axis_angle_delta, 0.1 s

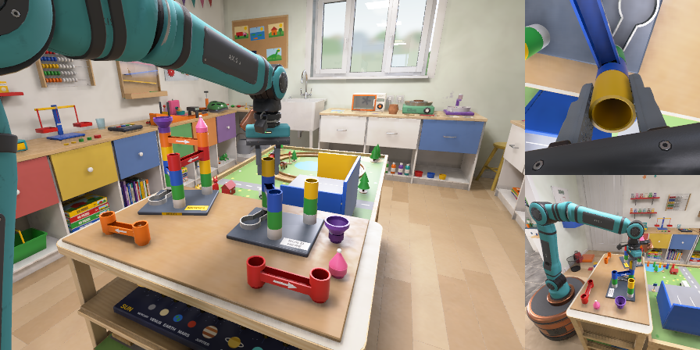R 711 241 913, 0 0 -100, -76 64 0, 34. Camera 221 -291 1151, 63 71 -33, 75 -67 -2

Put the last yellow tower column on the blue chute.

position: 0.0 0.0 -0.1; rotation: 0.99 -0.12 0.00 0.4; gripper: 5.6
